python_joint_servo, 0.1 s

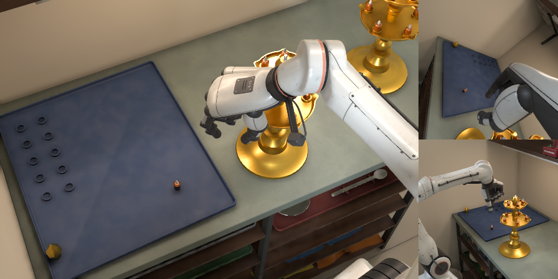R joints 3 -24 112 5 70 -72, 475 69 229, 12 -8 -99, 75 66 4, 22, tips 21 36 177, 22 97 178, 9 61 105, -14 57 94, -30 56 84. Torso joints 283. Base. Camera -40 506 1182, 46 -34 -82, -60 -80 -1
arm.servo_j([0.051, -0.427, 1.962, 0.093, 1.227, -1.261])
arm.gripper.move(0.022)
arm.move_thumb(0.021, 0.036, 0.177)
arm.move_index(0.022, 0.097, 0.178)
arm.move_middle(0.009, 0.061, 0.105)
arm.move_ring(-0.014, 0.057, 0.094)
arm.move_little(-0.030, 0.056, 0.084)
torso.move(0.283)
base.move(0.000, 0.000, 0.000)

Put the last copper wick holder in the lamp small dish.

arm.servo_j([-0.097, -0.423, 2.055, 0.026, 0.982, -0.920])
arm.move_thumb(0.022, 0.036, 0.177)
arm.move_index(0.021, 0.097, 0.178)
arm.move_middle(0.009, 0.062, 0.105)
arm.move_little(-0.030, 0.055, 0.085)
